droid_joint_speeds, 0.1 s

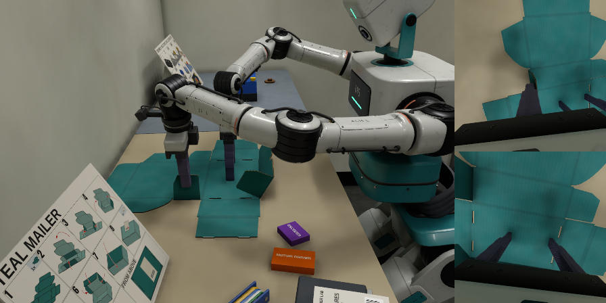R joints 110 11 -111 80 -68 78 -118, 493 -29 815, 1 0 -100, 1 -100 0, 100. L joints 96 21 -83 55 97 -95 35, 599 137 863, 0 -17 -98, -1 -98 17, 0. Torso joints 208. Base. Camera 424 1029 1358, 7 -91 -42, -100 -5 -5

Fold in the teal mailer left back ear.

[0.00, -0.01, 0.00, 0.00, 0.00, 0.00, 0.00, 0.22, -0.06, -0.39, -0.10, -0.19, -0.18, 0.03, 0.16, 1.00, 0.000, 0.000, 0.000, 0.00]
